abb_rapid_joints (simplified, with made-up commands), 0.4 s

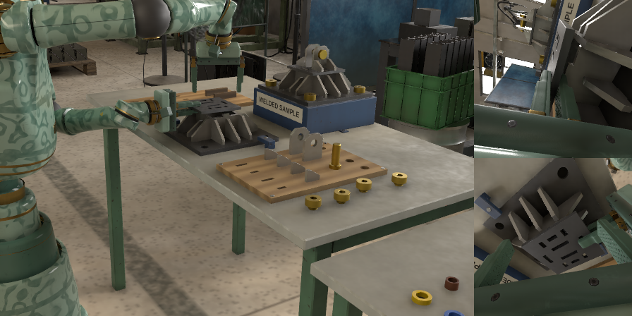R joints 104 5 -98 59 132 -94 -4, 581 12 990, 1 17 -99, -100 7 0, 110. L joints 12 -5 -38 99 -63 -70 3, 535 89 915, 94 34 -2, -1 -2 -100, 8. Torso joints 305. Base. Camera 299 -1536 1376, 20 91 -35, 98 -21 2
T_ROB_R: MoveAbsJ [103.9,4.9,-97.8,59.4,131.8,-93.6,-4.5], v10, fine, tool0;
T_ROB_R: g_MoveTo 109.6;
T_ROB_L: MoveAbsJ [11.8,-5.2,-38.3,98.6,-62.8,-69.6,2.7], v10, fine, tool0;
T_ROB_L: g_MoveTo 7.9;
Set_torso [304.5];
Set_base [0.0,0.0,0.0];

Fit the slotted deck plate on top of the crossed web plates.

T_ROB_R: MoveAbsJ [104.0,4.9,-97.8,59.7,131.8,-93.6,-4.3], v10, fine, tool0;
T_ROB_L: MoveAbsJ [13.7,-5.0,-39.5,95.1,-63.9,-71.4,6.0], v40, fine, tool0;
T_ROB_L: g_MoveTo 0.4;
Set_base [0.0,0.1,0.0];
